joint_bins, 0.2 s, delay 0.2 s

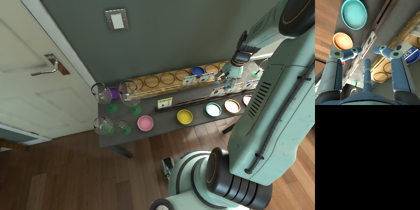R joints 34 27 106 3 44 -36, 371 -267 140, -6 0 -100, 100 0 -6, 32, tips 0 -24 146, 21 12 147, -21 12 146. Torso joints 286. Base. Head -14 62. Camera 34 195 717, 45 -11 -88, -24 -97 0

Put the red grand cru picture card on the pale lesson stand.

128 128 128 128 128 128 59 128 128 128 128 128 128 128 128 128 128 128 128 128 128 128
